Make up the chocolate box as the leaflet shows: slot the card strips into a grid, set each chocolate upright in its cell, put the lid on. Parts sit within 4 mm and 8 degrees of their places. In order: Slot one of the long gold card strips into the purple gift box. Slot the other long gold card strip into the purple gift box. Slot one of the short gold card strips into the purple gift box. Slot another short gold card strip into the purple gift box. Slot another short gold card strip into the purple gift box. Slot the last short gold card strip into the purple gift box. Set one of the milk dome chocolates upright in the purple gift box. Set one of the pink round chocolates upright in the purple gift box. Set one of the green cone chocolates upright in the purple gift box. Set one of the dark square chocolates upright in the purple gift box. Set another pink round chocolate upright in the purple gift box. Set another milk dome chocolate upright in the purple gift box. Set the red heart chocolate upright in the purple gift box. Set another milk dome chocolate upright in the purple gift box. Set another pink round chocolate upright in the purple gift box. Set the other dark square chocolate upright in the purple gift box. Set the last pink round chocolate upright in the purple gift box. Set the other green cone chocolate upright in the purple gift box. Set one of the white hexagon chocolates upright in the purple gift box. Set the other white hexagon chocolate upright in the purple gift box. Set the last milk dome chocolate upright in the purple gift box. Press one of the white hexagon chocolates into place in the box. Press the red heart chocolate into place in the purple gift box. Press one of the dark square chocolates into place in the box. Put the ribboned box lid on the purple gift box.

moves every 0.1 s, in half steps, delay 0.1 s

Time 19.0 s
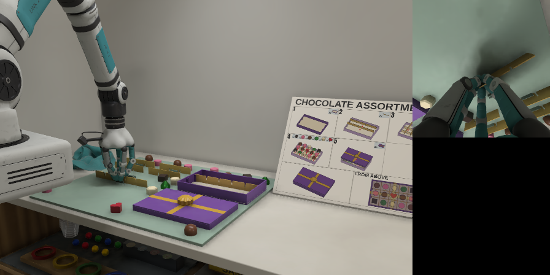C513 R429591541500600500552500585010t500491649i510498651m508513648r492513648l491498651e415449479

R501478498
R505458496r503494497
R512448492i493502496l509503495
R535460484i494502496
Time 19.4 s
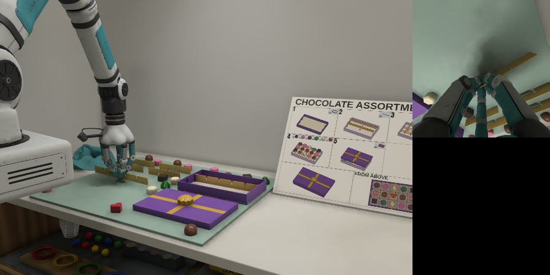C513 R430587541500600500552500585008t500491648i511497648m507511647r493512647l491498650e415447476

R560478477t500505497
R585490471l508504496
R598496463t500504497
R603498459
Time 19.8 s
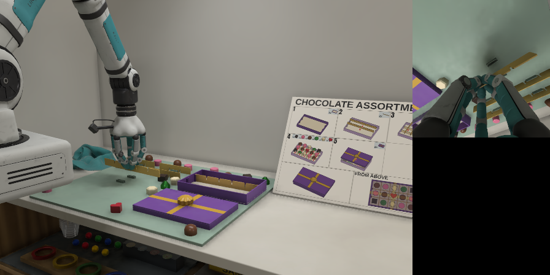C513 R444581537500600500552500585008t500491647i511497648m507511647r493512647l491498650e423444471

R603498459500500500500t500504497
R603498461
R605498459i495503497
R605498459l507504496
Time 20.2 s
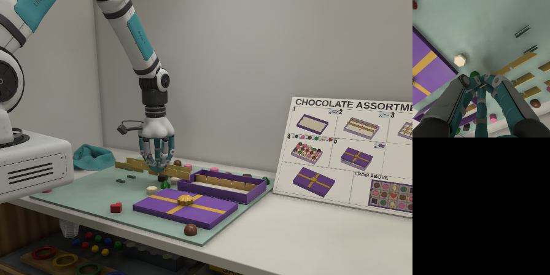C513 R464581530499600500552500585008t500491647i511497648m507511647r493512647l491498650e430444468

R605498459
R603498459t500504497
R602498462l507505496
R596500463
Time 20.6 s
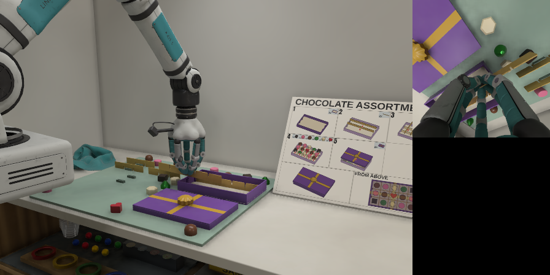C513 R486581522499600500552500585008t500491647i511497648m507511647r493512647l491498650e441447465

R584500467
R556500476
R528502488l506505496
R509502495
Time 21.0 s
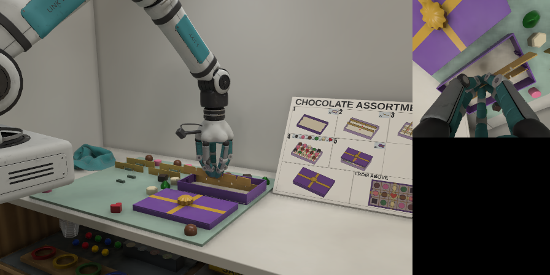C513 R504582516500600500552500585008t500491646i511497648m507511647r493512647l491498650e450452462

hold
Rt500503497i496503496
R499498498i496503496
Ri496504497
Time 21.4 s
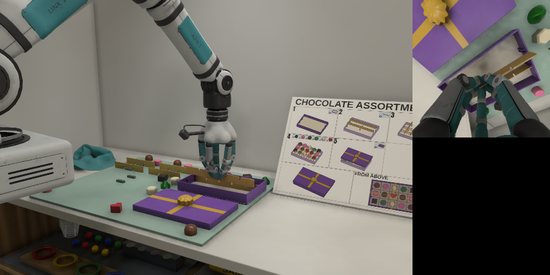C513 R505582516500600500552500585009t500491646i511497647m507511647r493512647l491498650e450452462

R501498498497500503500
R501496498491502506500
R501498498489504507500
R499500498489504505500
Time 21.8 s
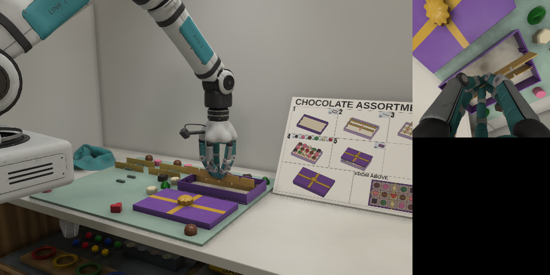C513 R505582515497600496553505585009t500490645i511497647m507511647r493512647l491498650e451454464

R499500498493502504500
R499502498
R499510498
R499516498
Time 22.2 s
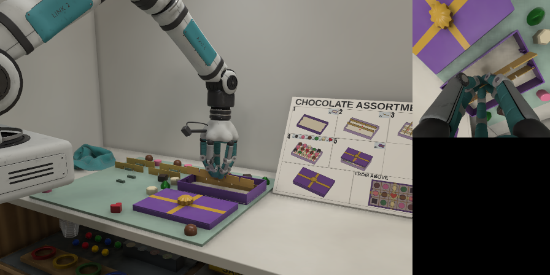C513 R505583515495600492554510584009t500490645i511497647m507511647r493512647l491498650e452456465

R501520498
R501520498
R499520496l505506497
R499518498
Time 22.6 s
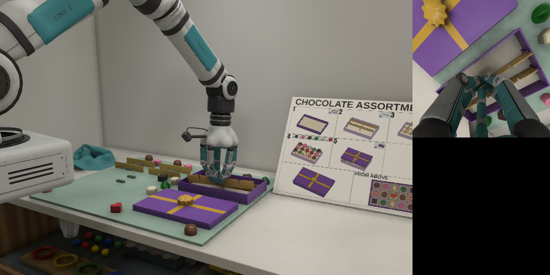C513 R505587515495599491554510584009t500490645i511497647m508512647r493512647l491498650e453459466

R499512498
R501506498
hold
Rt500503498
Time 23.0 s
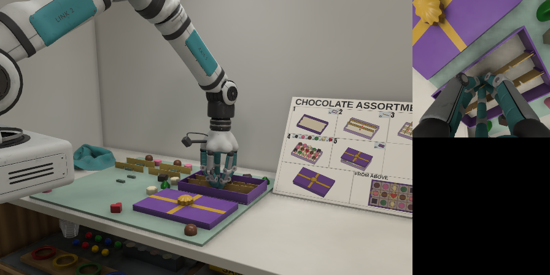C513 R505590515495600492554510584009t500491645i511497647m508512647r493512647l491499650e454460467

R499500498t500498499i500502498m499497498r500497498l500504498
Rt500491500i507500500m502502499r497501499l491501499
R499498498t500486501i512498501m504505500r495504500l484499499
R499494498i512498501m505505500r495505500l484498499
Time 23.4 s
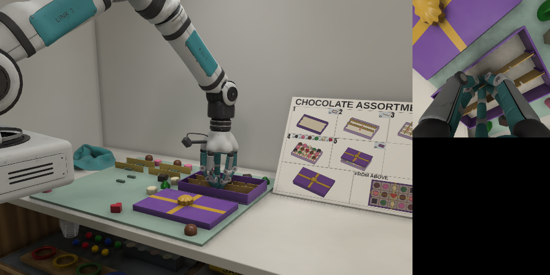C513 R505590515495600492554510584015t500485645i513497646m508513646r492513646l488498649e454460467

R499490498t500494501i508498500r495504500l489496498
R499488498t500499500i502498500r498502500l497497498
R499490498t500501500l501498499
Ri499499500l502500500
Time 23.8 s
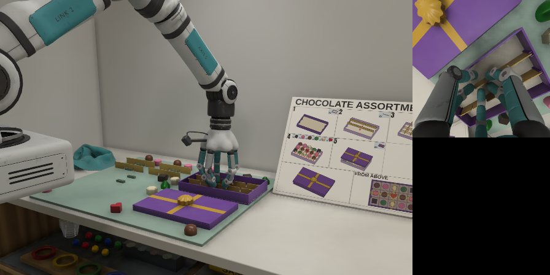C513 R505589515495600492554510584028t500476646i523495647m512517647r487517646l476495647e454459466

Ri498500500l502500501
Rt500501500
R499496498l502499500
R499488498
R498478501t500501501
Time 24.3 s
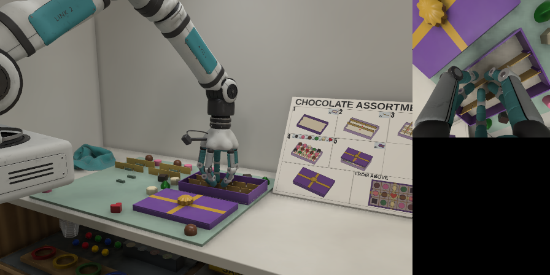C513 R505588515495600492554510584027t500478646i521494647m513517647r487517646l479494647e453458466

R489470513
R477468529502500499500i498500500m499499500r501499501l502500500
R461478554t500502499i497500499m498498499r501498499l504501499
R448492574503498497500t500505498i492502497m495494497r504494497l508502497
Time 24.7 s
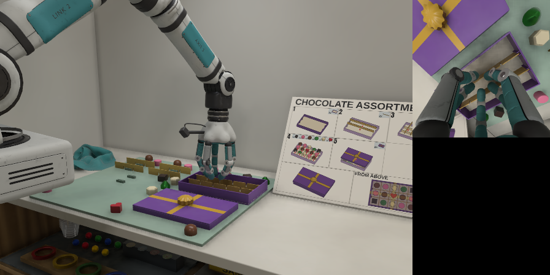C513 R502582520495600493554509584026t500479647i520494647m512517647r487517647l480494647e449456468

R441500587503498497500t500501500i499500500m500499500r501499500l501500500
R439498587505498496500i502499501m501501501l498499501
R439498587508498498500
R439498587508498498500
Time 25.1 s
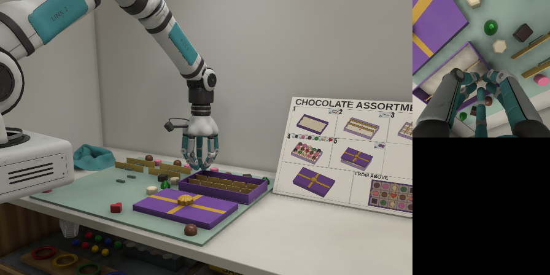C513 R489582539497600495553506585022t500481646i518494646m511515646r489515646l482494646e443459475

R439498587505500496500
R441498587505500496500
R445498579506498498500
R452498567
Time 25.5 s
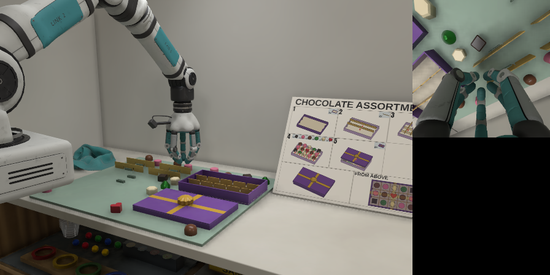C513 R476582558500600499552501585023t500480647i519494647m512516647r489516647l481494647e436464483

R468500544
R484502523502500499500
hold
hold
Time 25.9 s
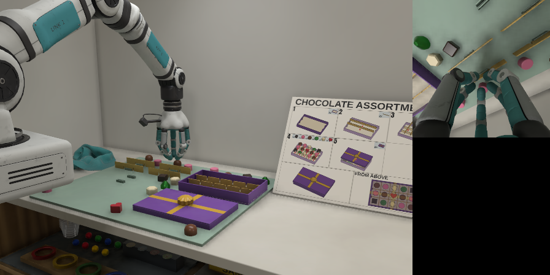C513 R470583567500600500552500586023t500480647i519494647m512516647r489516647l481494647e434467487

hold
R499504498
R498514501
R498528501
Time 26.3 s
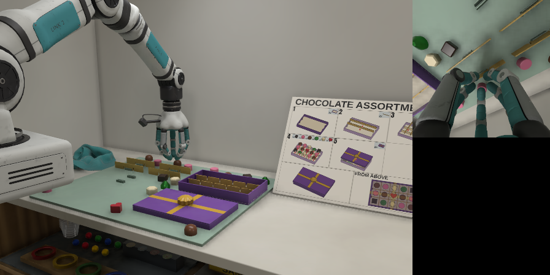C513 R470583567500600500552500586023t500480647i519494647m512516647r489516647l481494647e434467487

R500538500t500502500i498501500m499499500r501499500l502501500
R501534498t500505500i495502500m497496500r503496500l505502500
R501520496l505502500
R501506496t500505500i494502500m497496500r503496500l506502500
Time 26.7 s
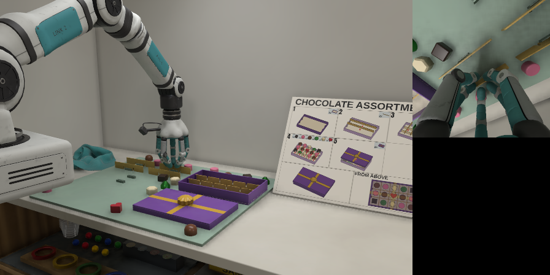C513 R470591567500600500552500586017t500484647i516495647m510514647r490514647l484495647e435472489

Rt500505500i494502500m497496500r503495500l506502500
Rt500505500i494502500m497496500r502497500l506502500
Rt500505500i493502499m500500499r500500499l507502499
Rt500506500i491503501m500500499l509503501
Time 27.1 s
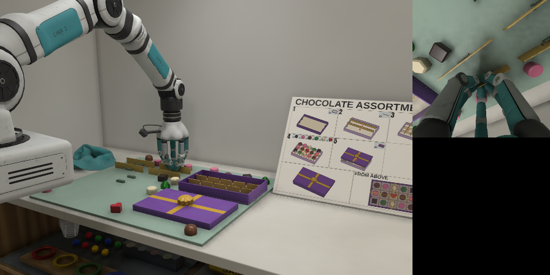C513 R470591567500600500552500586010t500489647i512496648m508511648r492511648l488496649e435472489

Rt500507499
Rt500504497i492503496m497495498r503495498l509503496
R499500498t500505496i492502492m496493497r504493497l508502492
Rr504493497l508502492
